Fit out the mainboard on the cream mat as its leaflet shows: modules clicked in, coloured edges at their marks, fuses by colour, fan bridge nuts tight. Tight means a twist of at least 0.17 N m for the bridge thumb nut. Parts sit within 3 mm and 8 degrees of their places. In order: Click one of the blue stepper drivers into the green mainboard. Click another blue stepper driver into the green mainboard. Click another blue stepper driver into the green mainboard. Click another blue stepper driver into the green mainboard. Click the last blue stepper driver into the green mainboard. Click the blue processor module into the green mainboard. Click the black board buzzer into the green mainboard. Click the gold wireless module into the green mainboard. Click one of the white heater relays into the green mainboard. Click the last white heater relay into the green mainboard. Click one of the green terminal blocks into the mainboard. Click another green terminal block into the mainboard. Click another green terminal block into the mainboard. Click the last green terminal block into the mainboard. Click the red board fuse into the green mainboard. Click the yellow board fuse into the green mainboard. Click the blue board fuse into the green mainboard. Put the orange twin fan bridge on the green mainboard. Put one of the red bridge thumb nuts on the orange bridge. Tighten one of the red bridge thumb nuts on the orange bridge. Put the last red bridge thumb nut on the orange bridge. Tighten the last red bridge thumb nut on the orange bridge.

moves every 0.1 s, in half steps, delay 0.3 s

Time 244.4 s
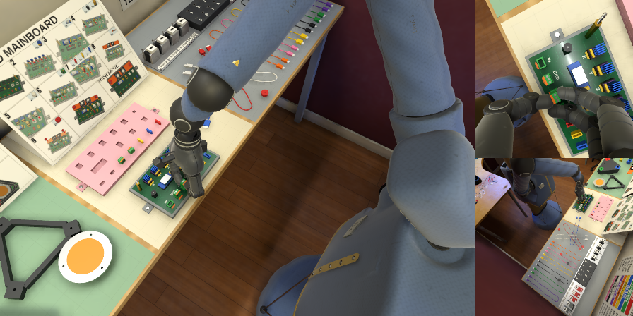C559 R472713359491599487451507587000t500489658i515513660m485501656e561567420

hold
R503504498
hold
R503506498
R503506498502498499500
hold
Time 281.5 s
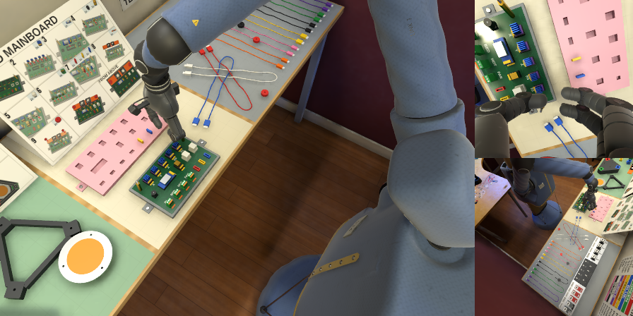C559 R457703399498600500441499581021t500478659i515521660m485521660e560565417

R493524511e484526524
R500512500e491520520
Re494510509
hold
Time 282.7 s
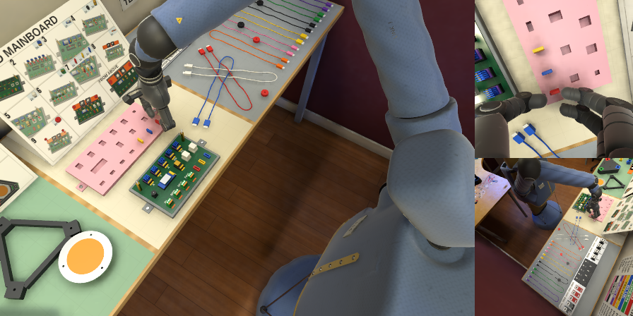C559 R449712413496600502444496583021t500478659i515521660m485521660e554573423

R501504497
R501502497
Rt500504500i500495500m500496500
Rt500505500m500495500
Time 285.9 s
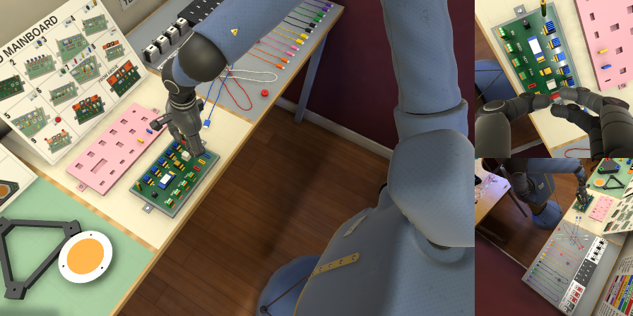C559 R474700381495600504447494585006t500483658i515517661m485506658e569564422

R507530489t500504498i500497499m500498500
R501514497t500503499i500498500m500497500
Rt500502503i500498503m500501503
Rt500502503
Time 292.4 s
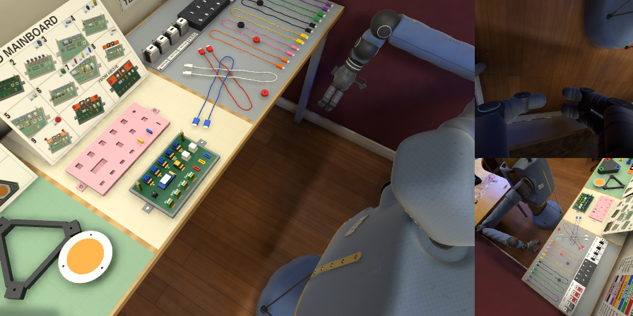C559 R595769475466592481459467415025t500476659i515523660m485523660e719698442

R518594552504536481500e467476535
R514592553506536482500e464474537
R512594554507538484500e459474540
R512592554506538487500
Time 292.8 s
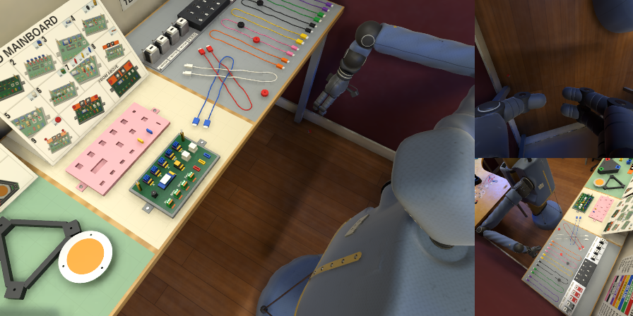C559 R600789486479597489432478430025t500476659i515523660m485523660e714692448

R512592554508536490500
R513594555509536492500
R512594554507536493500
R511592555508536495500
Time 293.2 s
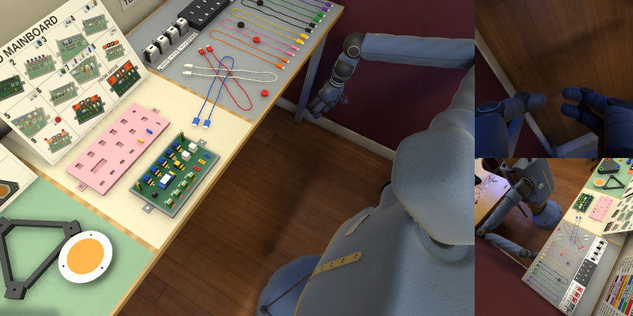C559 R604810498488599496413488451025t500476659i515523660m485523660e706686456

R511584552510532496500
R512580549511528498500
R510580550511528498500e418498542
R510584550512530497500
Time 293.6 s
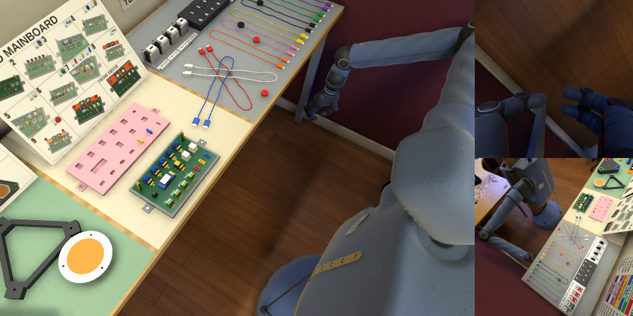C559 R607831510494600503403495476025t500476659i515523660m485523660e692678467

R510588553513530499500
R511590555514530500500
R510586553514528500500
R505578546514524500500
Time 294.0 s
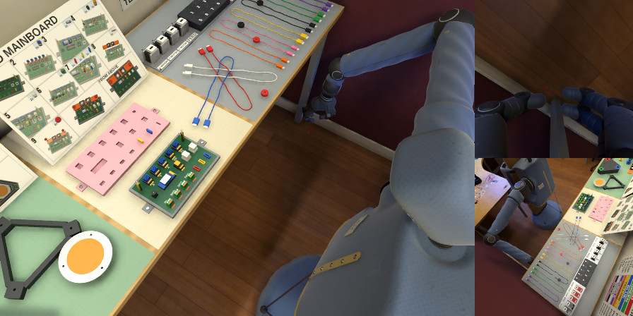C559 R611849520498599510400498497025t500476659i515523660m485523660e675677476

R501558535512516500500
R499538522507510500500
R497518511506504501500
hold
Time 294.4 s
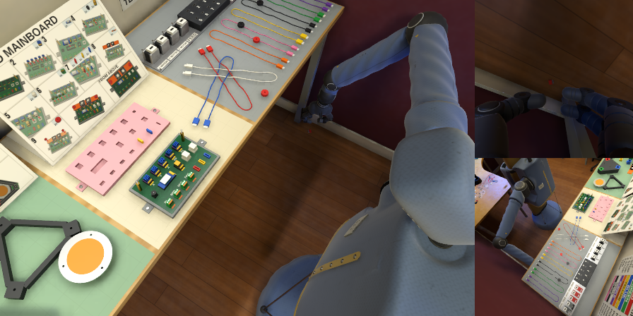C559 R614867531502598519401498517025t500476659i515523660m485523660e658685482

hold
hold
hold
R500496500
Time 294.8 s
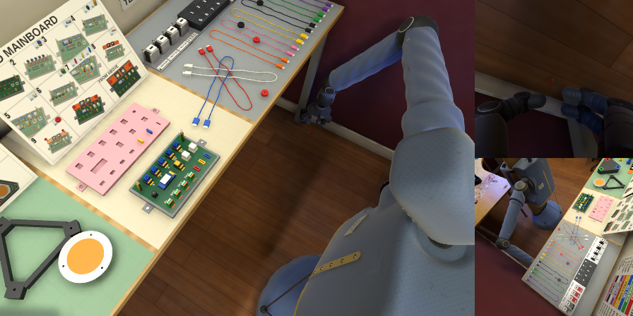C559 R613871533502598522402497520025t500476659i515523660m485523660e653689483

hold
R501494502
hold
R501494502
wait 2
R501510506497502499500e484522501
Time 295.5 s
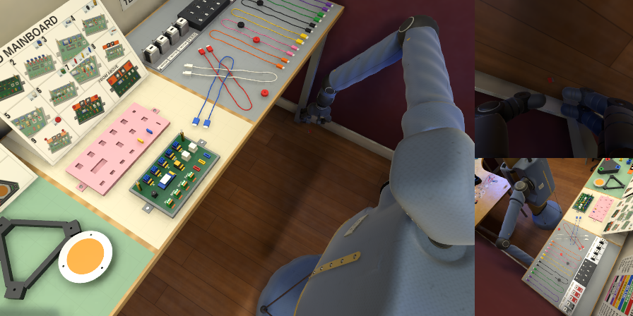C559 R613871534502598522402497519025t500476659i515523660m485523660e653688483

R505528516493502500500e477540500
R509554525487502501500
R512572530484502501500
R510580531484502501500
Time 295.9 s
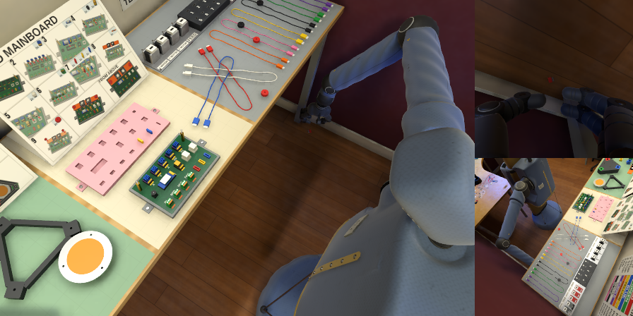C559 R614872535502598521402498520025t500476659i515523660m485523660e652689483

R508576528487500501500
R507560519492500503500
R504542510497500502500e473568484
R503522505e490552487
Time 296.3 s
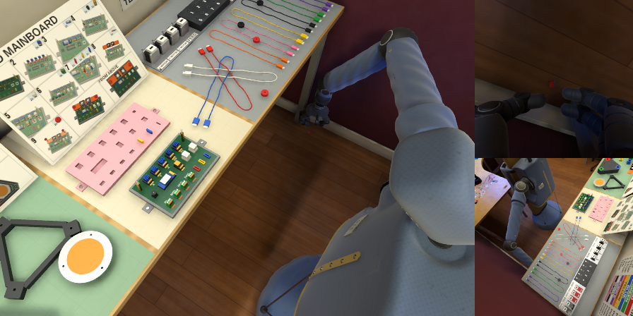C559 R616886540502599510402500521025t500476659i515523660m485523660e640703483

R499510503500500500500e495534489
hold
hold
hold
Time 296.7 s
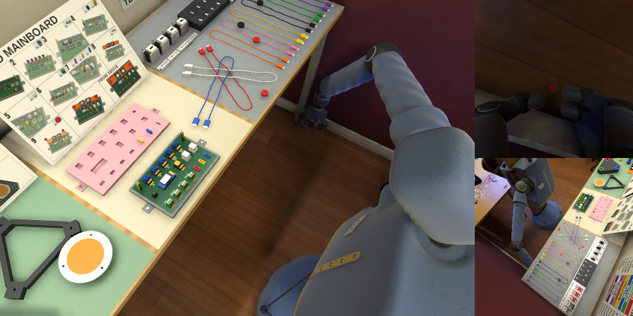C559 R617897543501600505402500521025t500476659i515523660m485523660e635716481

hold
R501506497
R500514496500498500500
R500520496e492540486
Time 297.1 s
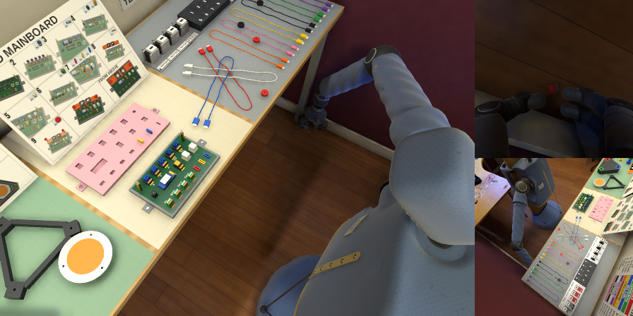C559 R617898543501600505402500521025t500476659i515523660m485523660e635717480

R501520497e495542484
R502516499e495538484
R497510499e493532488
R498504501e495526489
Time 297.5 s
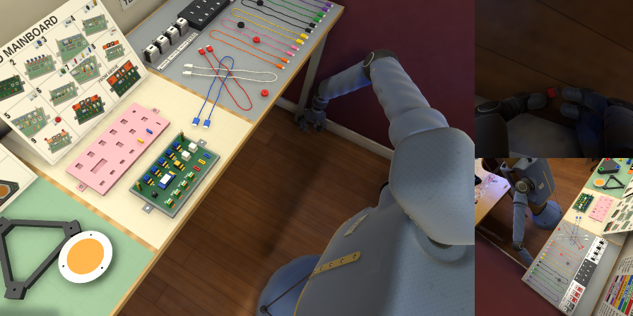C559 R617901543501600505402500520025t500476659i515523660m485523660e634720479

Re497522492
R500498500
hold
hold
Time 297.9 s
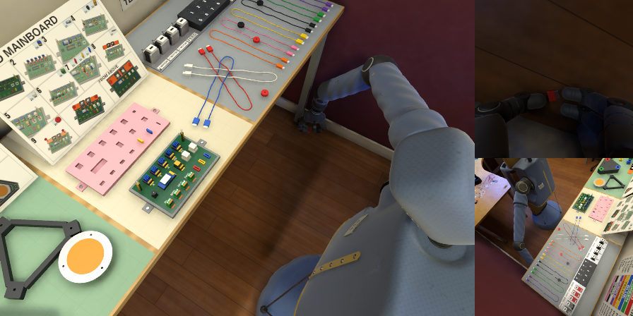C559 R616904543501600505402500520024t500476659i515522660m485523660e634725477

Rt500506500i500495501m500495500
hold
Rt500505500i500495500m500495500
Rt500503500i500495500m500495500
Rt500503500i500495500m500495500
Rt500503500i500495500m500495500
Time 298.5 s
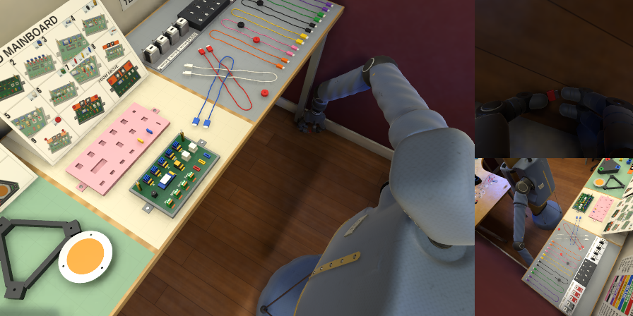C559 R616904543501600505402500521017t500480659i515520660m485519660e635726477

Rt500499500i500500501m500495500
Rm500495500
Rm500495500
Rt500502499i500499499m500500499
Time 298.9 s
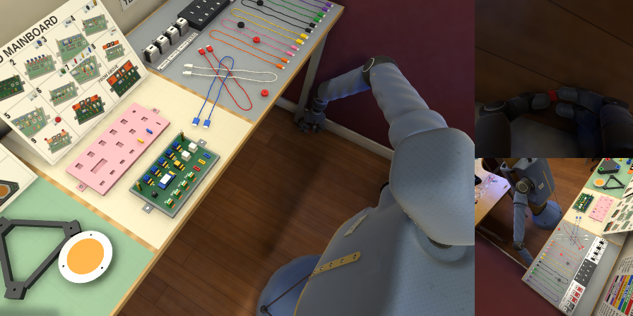C559 R616904543501600505402500521010t500483659i515516660m485514660e635726477

Rt500504498i500497499m500499498
Rt500504498
Ri500496499
hold
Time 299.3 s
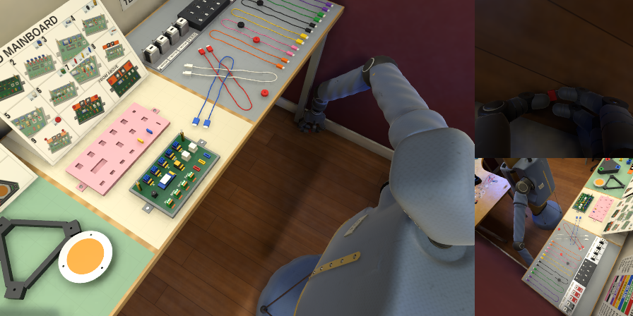C559 R616904543501600505402500521008t500482659i515516660m485509660e635726477

R500494500
R500490500
R500486500
R502482499
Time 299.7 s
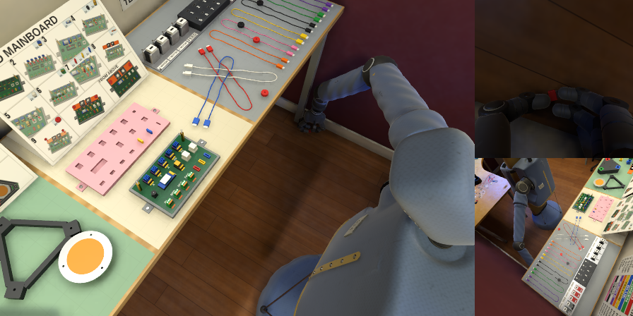C559 R616904543501600505402500521007t500483658i515516660m485509659e635726477

R502480499
R500478500
R500482500
hold
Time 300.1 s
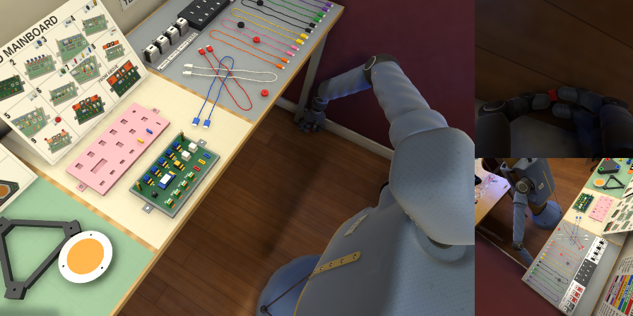C559 R616903543501600505402500520007t500483658i515516660m485509659e636724478

hold
hold
hold
R499484498503500501500
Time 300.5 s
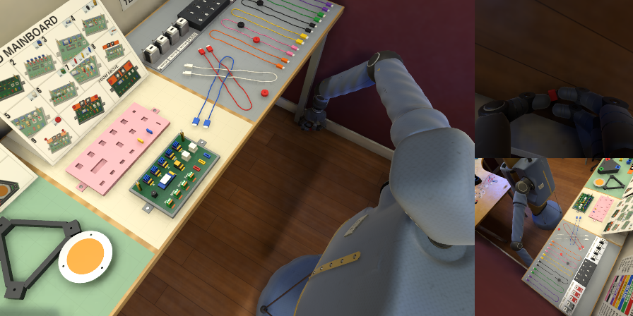C559 R617900543501600505402500520007t500483658i515516660m485509659e638721478

R497468495504500500500
R497442488507500500500
R494420480512500500500
R495406470515500498500e567418505
R488400462516500499500
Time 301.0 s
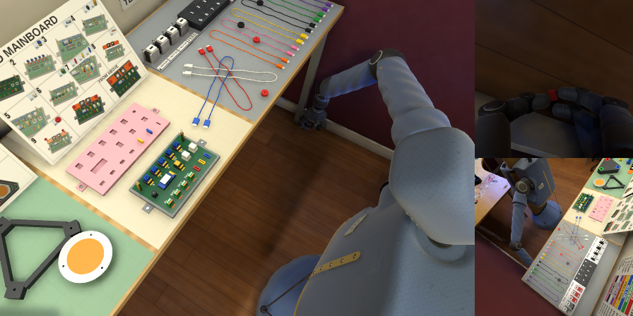C559 R616897542501600506402500520007t500483658i515516660m485509659e640718479

R489400455513502501500
R491404451505504504500
R492406449496504505500
R490406447487506506500
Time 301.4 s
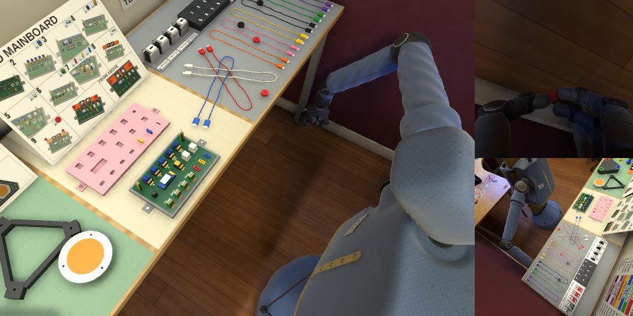C559 R615879537502599517402498520007t500483658i515516660m485509659e655701480

R492406446485506507500
R492408446485506507500
R492408446486504504500
R489408445488502503500
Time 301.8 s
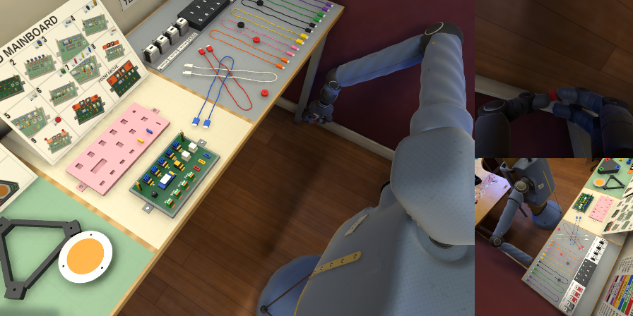C559 R612860526499599516403495524007t500483658i515516660m485509659e673689476

R491408444489500502500
R489408445492498503500
R489408445492498503500
R489406448492498503500e545486470
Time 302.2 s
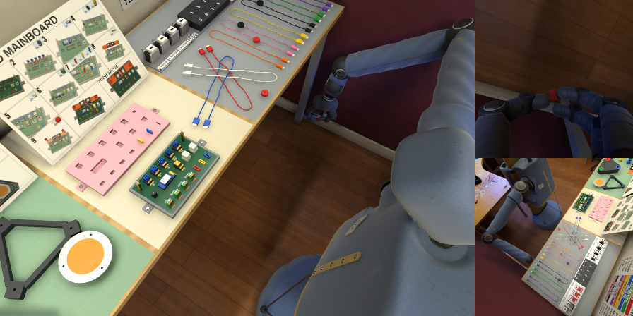C559 R610841514496600508404494527007t500483658i515516660m485509659e686681470

R489406448492498503500e544490468
R489406448493496504500e543494466
R487406449493496507500
R485406450494496509500
